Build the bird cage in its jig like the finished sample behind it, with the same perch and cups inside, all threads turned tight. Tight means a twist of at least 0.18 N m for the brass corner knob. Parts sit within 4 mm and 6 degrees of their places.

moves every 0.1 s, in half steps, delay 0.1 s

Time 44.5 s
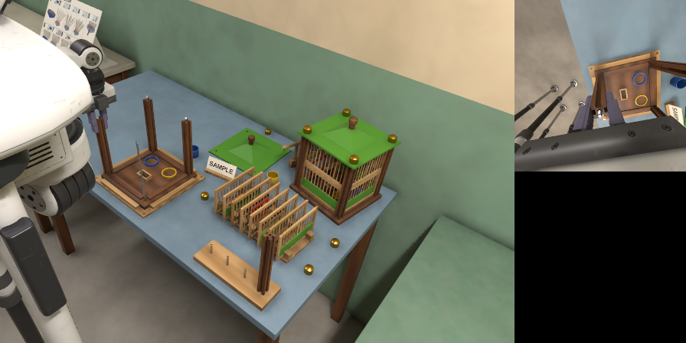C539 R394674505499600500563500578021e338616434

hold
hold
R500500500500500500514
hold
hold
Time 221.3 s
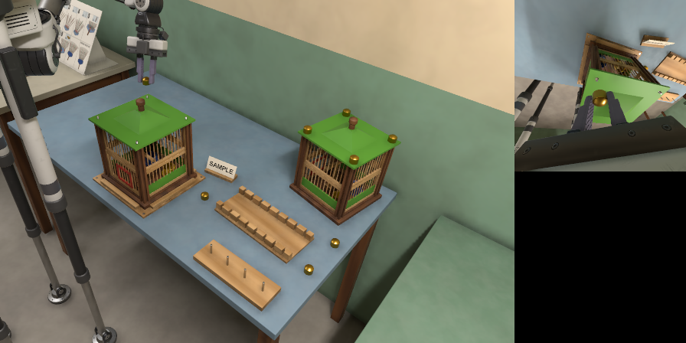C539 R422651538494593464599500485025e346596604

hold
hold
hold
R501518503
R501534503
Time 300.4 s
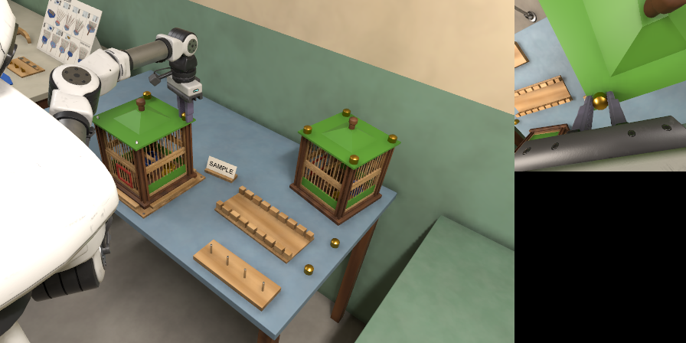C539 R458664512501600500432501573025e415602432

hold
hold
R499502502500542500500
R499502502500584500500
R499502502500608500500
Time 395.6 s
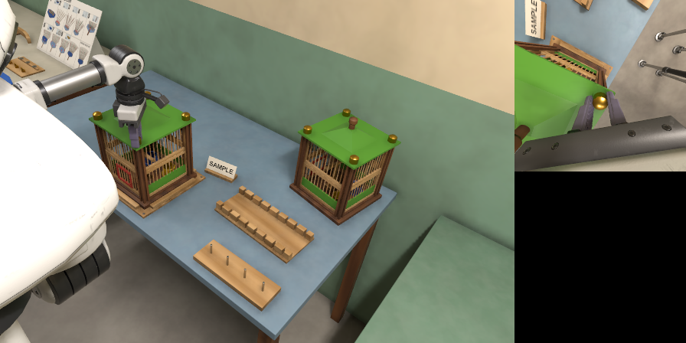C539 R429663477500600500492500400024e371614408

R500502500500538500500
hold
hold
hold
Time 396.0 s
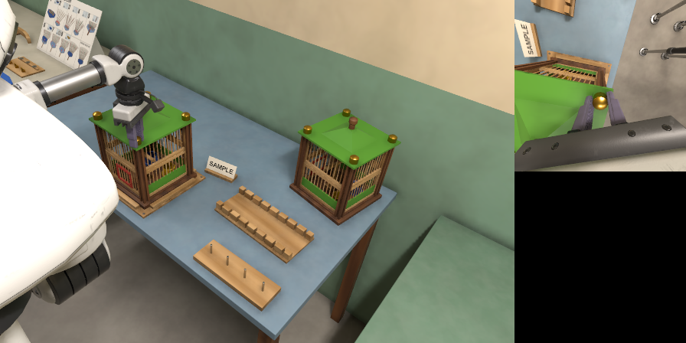C539 R429663477500600500475500403024e371614408

R500502500499524502500
R500502500499548502500
R500502500497560501500
R500502500498562499500
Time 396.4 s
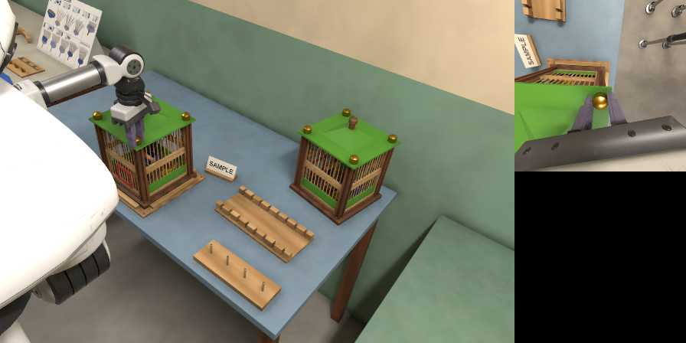C539 R429663477500600500452500412025e371614408

R500502500498562499500
R500502500500562500500
R500502500499562502500
R500502500499562502500
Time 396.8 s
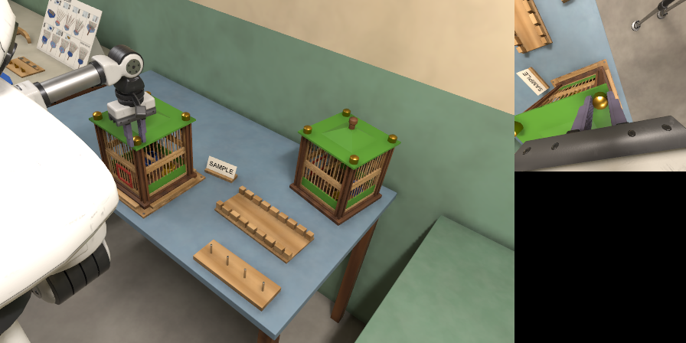C539 R429663477500600500420500439026e371615408

R500502500499562502500
R500502500500558500500
R500502500500538500500
hold
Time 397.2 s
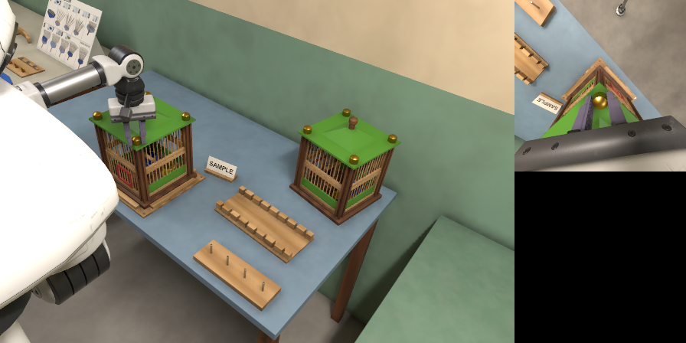C539 R429663477500600500404500472024e370616408

hold
hold
R500502500499502502515
hold
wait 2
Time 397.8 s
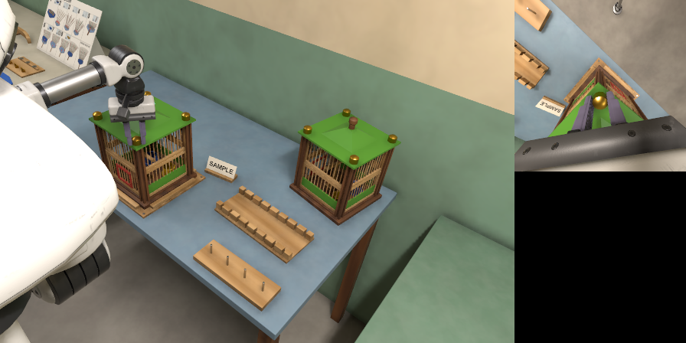C539 R429663477500600500404500473030e371615408

hold
hold
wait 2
R502484501
R502462501
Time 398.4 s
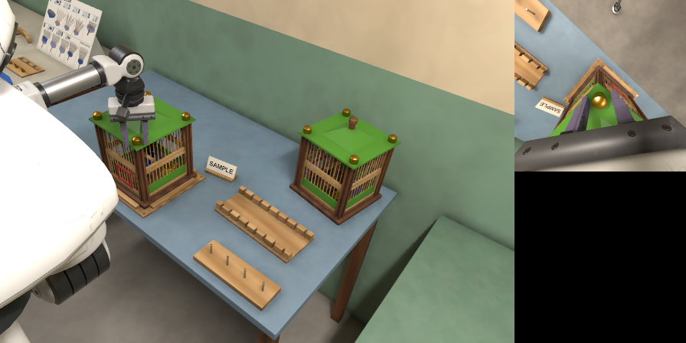C539 R429663477499600500403499474039e371615409

R502434501
R500422500e507442494
R500424500e509436493
R500434500
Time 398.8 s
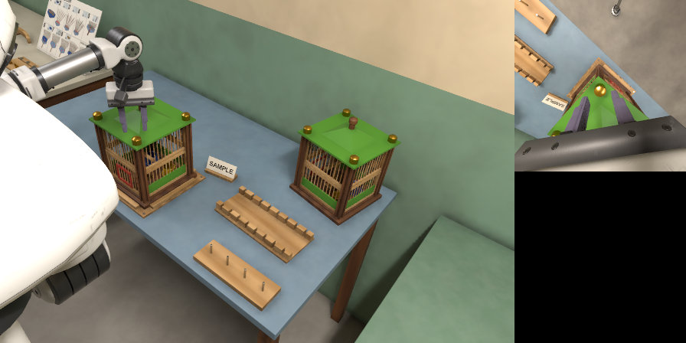C539 R429649477499600500404499474039e372605408

R500452500
R500466500
R500484500
hold
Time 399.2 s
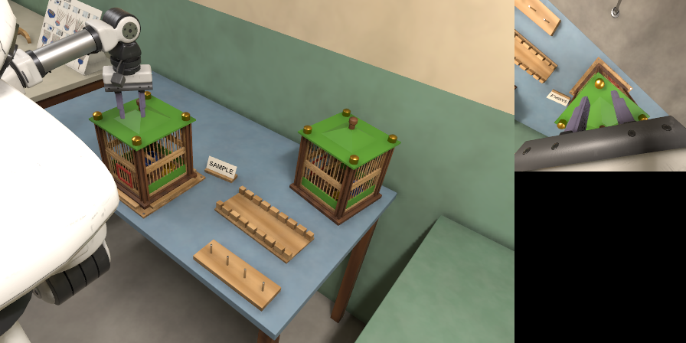C539 R429641477499600500404499474039e373601408

R500500500
hold
hold
hold
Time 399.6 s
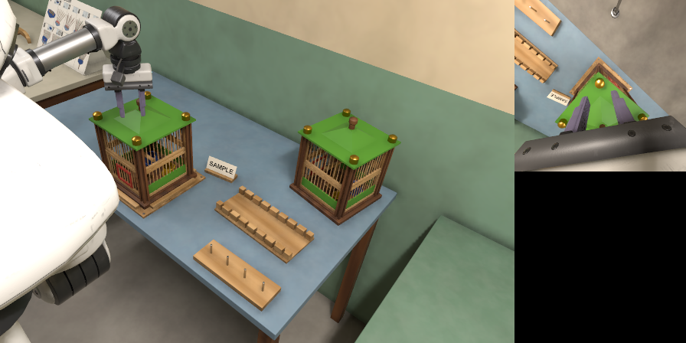C539 R429641477499600500404499474039e374601408

hold
hold
hold
hold
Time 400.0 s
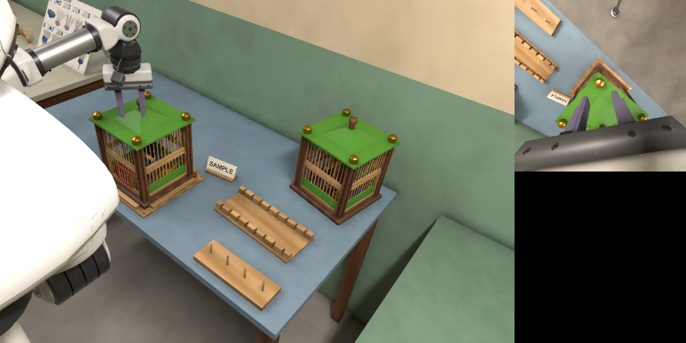C539 R429641477499600500404499474039e374601408

done
